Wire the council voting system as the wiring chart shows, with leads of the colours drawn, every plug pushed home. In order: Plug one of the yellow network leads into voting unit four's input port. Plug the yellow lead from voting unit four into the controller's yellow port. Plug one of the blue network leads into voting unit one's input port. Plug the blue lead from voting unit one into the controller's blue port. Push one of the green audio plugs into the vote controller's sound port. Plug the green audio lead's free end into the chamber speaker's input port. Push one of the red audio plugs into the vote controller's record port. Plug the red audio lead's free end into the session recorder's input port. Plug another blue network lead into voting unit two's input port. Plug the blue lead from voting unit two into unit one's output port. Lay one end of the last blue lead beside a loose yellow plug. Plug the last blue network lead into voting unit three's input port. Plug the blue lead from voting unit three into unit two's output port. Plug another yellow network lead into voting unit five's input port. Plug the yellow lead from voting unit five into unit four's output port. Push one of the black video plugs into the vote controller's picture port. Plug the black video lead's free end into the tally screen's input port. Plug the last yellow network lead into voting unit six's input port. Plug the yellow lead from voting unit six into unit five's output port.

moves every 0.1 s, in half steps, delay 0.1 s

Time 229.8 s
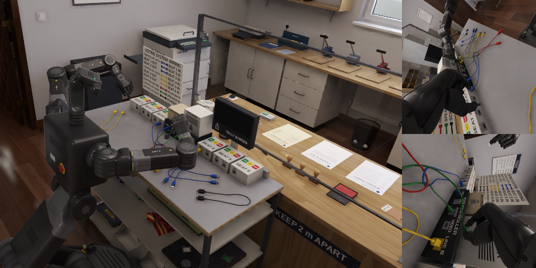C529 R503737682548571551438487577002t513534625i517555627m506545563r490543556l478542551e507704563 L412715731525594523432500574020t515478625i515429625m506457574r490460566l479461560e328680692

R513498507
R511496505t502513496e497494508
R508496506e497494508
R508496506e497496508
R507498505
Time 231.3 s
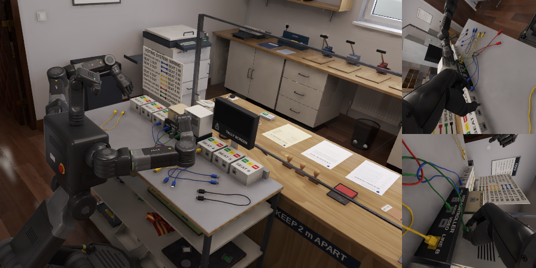C529 R506737685547571552436486576001t513534625i516554626m506545563r490543556l478542551e506703565 L412715731525594523432500574020t515478625i515429625m506457574r490460566l479461560e328680692

R510500500t505536483i507466481
R513500502
R518500503t506536483 L501498498
R522500503
R527502504
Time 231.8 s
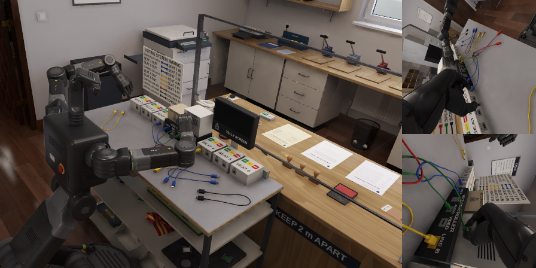C529 R507737686546572552436486576000t513535624i517554626m506545563r490543556l478542551e506703566 L412715731525594523432500574020t515478625i515429625m506457574r490460566l479461560e328680693

R528502505
R527502507
R523502506
R514502505501502498500
R513502507
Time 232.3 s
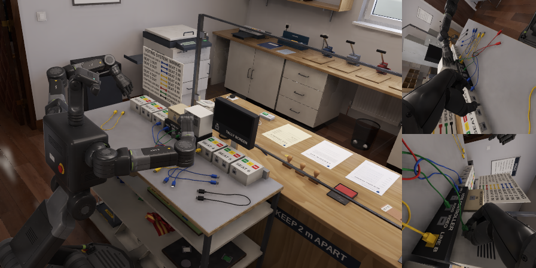C529 R508737687546572552436486575000t514536624i517556626m506545563r490543556l478542551e506704567 L412715731525594523432500574020t515478625i515429625m506457574r490460566l479461560e328680693

hold
hold
hold
R507500500t503522492i504477490
R502498497500500500500t500504499i500496499
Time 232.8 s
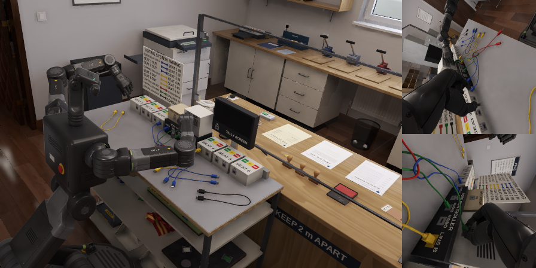C529 R508737687547571552436486576000t514535624i516556626m506545563r490543556l478542551e506704567 L412715730525594523433500574020t515478625i515429625m506457574r490460566l479461560e328680693

R502498497t500499500i500501500
R501494496t501499500i501501500
R488482486t500499500i500501500
R475466470t500498500i500502500
R476456444497500500500t500494500i499508499m500499503r500498502l500499502e515468454
